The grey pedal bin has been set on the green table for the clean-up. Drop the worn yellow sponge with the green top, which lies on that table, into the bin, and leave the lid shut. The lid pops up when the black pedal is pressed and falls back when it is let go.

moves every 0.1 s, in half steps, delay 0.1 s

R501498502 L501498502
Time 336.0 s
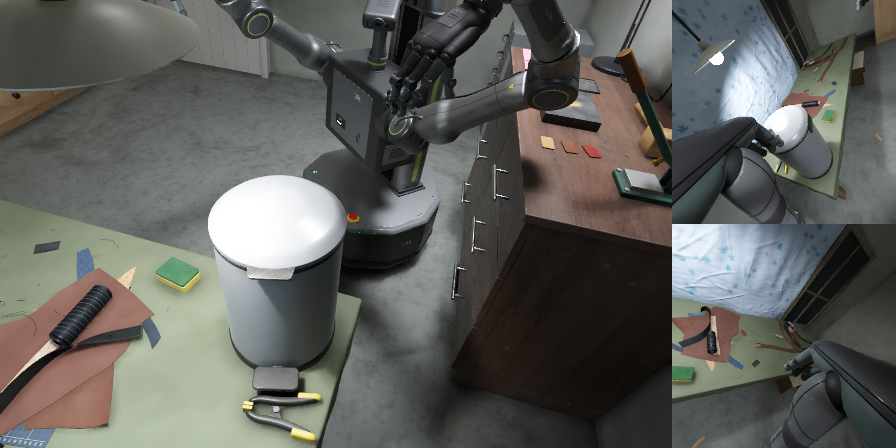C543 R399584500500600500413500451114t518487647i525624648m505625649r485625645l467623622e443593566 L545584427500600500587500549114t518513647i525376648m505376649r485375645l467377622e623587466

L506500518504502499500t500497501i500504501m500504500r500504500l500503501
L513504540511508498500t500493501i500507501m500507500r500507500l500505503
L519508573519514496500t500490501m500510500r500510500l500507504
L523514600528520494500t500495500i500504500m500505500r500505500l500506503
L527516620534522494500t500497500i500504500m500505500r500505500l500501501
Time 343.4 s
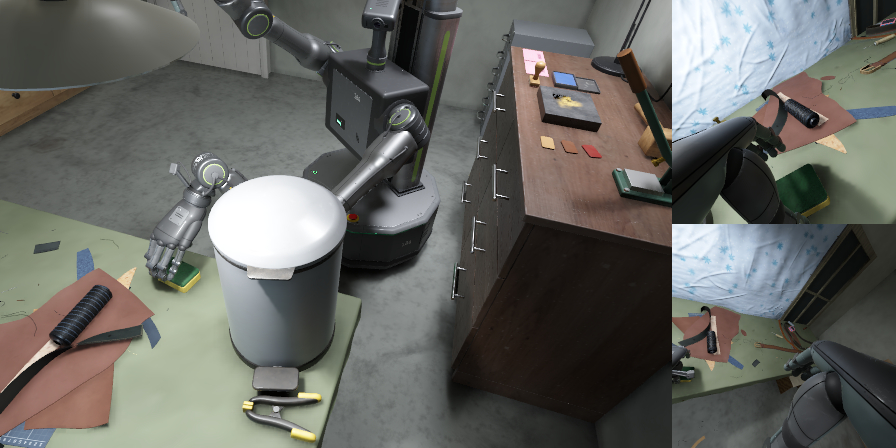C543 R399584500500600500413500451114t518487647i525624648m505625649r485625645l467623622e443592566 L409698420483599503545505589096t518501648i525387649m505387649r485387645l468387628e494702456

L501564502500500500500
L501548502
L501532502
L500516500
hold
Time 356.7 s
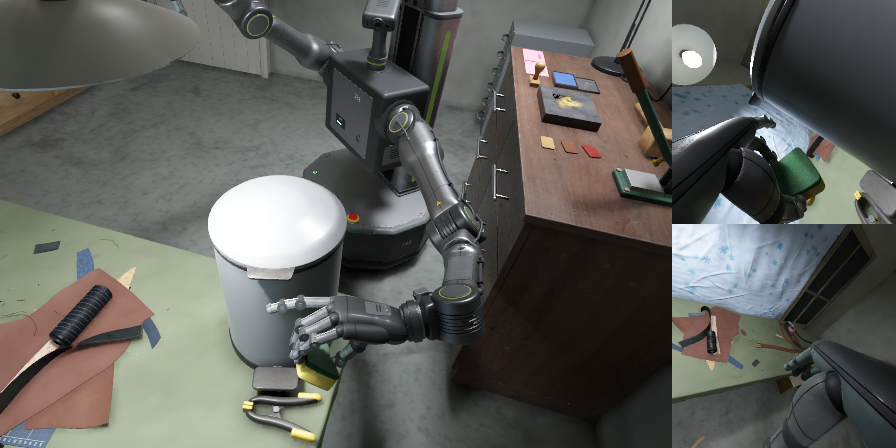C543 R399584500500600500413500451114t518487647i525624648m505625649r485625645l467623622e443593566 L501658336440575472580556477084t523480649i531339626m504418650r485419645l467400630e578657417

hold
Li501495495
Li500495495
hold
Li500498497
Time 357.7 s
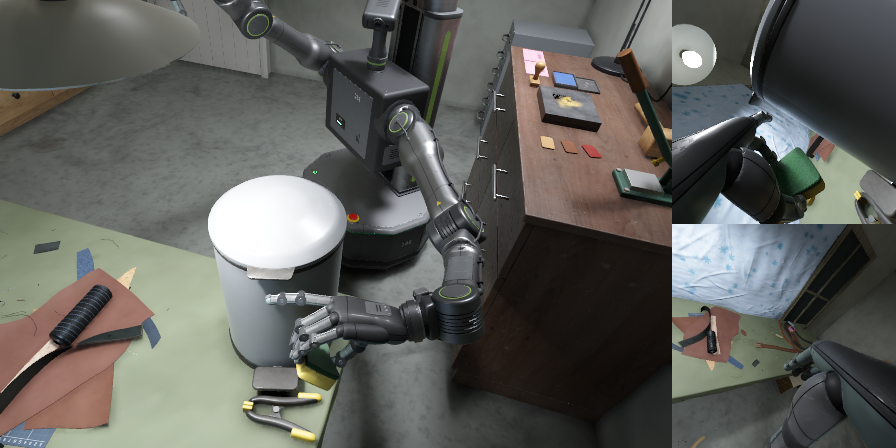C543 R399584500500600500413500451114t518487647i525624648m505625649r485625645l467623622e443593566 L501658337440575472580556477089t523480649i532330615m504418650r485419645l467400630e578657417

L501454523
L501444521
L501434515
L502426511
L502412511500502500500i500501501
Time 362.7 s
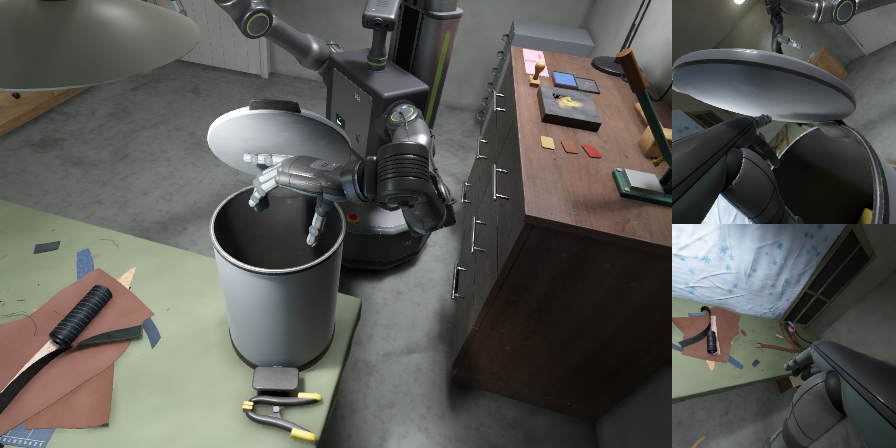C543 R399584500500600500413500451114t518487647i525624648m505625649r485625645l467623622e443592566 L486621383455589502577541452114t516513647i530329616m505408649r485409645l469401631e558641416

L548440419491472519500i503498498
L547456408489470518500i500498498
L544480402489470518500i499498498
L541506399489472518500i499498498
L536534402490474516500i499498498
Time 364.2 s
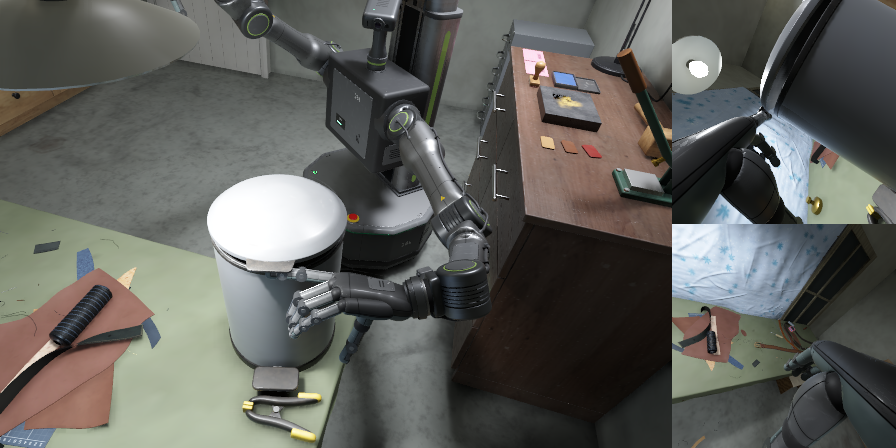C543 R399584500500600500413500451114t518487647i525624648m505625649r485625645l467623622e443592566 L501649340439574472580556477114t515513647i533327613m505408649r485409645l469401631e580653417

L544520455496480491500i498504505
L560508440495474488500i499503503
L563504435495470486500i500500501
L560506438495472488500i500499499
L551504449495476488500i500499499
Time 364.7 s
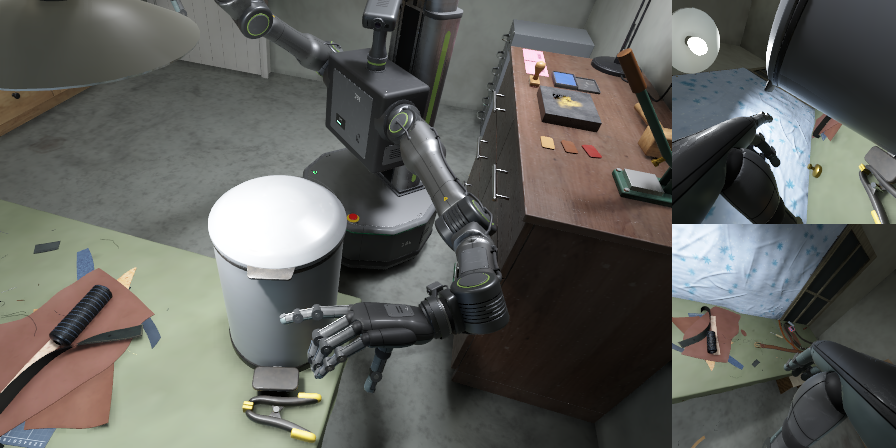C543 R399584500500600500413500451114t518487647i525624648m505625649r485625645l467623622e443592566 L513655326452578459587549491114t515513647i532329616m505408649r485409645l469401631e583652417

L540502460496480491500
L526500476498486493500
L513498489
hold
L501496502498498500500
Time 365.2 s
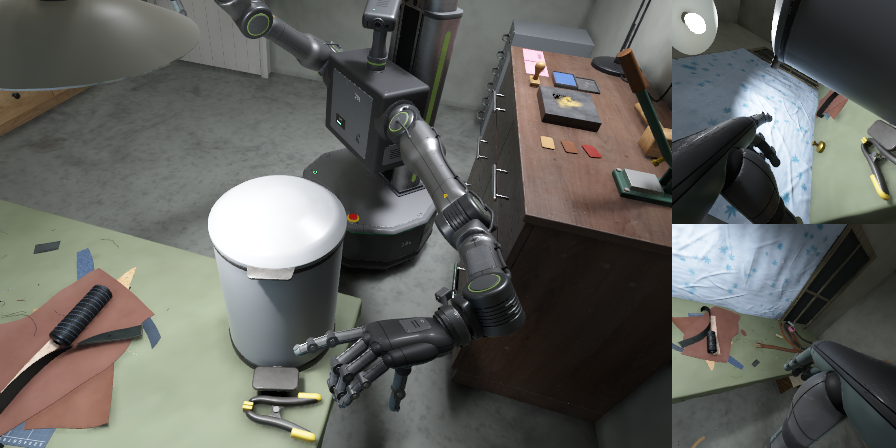C543 R399584500500600500413500451114t518487647i525624648m505625649r485625645l467623622e443592566 L519656320459579454589545499114t515513647i532329615m505408649r485409645l469401631e582651417

hold
hold
hold
hold
hold
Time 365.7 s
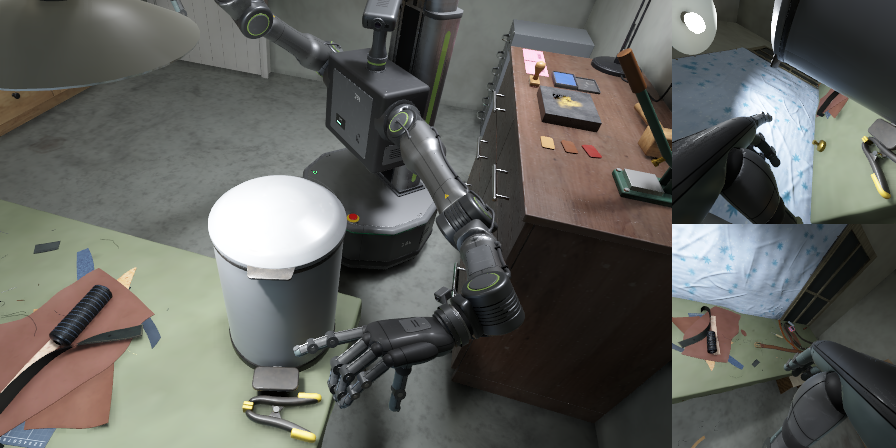C543 R399584500500600500413500451114t518487647i525624648m505625649r485625645l467623622e443592566 L519656320460579453589545499114t515513647i532329615m505408649r485409645l469401631e583651417

hold
hold
hold
hold
hold
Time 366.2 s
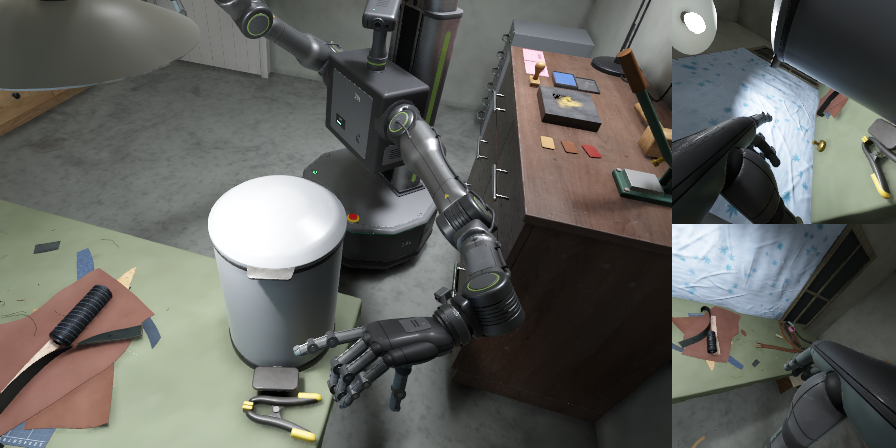C543 R399584500500600500413500451114t518487647i525624648m505625649r485625645l467623622e443592566 L519656320460579453589545499114t515513647i532329615m505408649r485409645l469401631e583651417

done
